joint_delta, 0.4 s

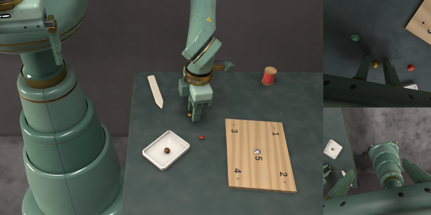R joints 78 5 -92 111 113 -112 142, 282 47 287, 0 0 -100, 0 -100 0, 110. L joints -25 44 -7 102 61 -81 128, 210 408 16, -1 -1 -100, 100 3 -1, 31. Torso joints 508. Camera 824 217 671, -70 11 -71, 16 99 0

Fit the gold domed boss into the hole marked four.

L499500500500500501499479
